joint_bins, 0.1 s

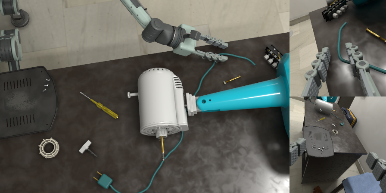R joints 52 41 1 132 -81 84 -5, 429 -100 963, 40 86 -31, 91 -35 21, 116. L joints 31 83 -38 57 -152 48 76, 457 952 669, 22 86 -47, 97 -24 0, 34. Torso joints 118. Camera 1013 669 1976, -32 1 -95, 15 99 -4

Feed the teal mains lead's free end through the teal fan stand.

128 128 128 128 128 128 128 255 128 128 128 128 128 128 128 0 128
